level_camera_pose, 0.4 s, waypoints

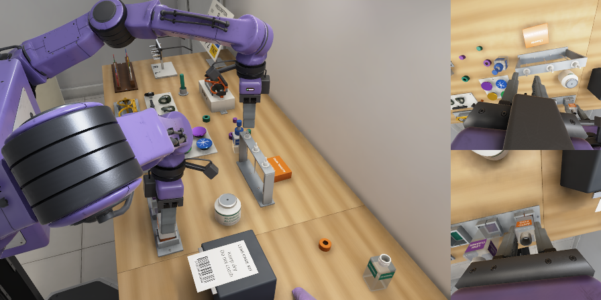R -137 566 480, -12 98 -15, 31 -11 -94, 36. L 53 462 722, 0 100 -1, -5 -1 -100, 31. Base. Camera 626, -1 61 79, 100 1 0
R466641370488598485531489406036 L513616431500600499495499400031 B500500500

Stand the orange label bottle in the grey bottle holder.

R465643369493600496531499405032
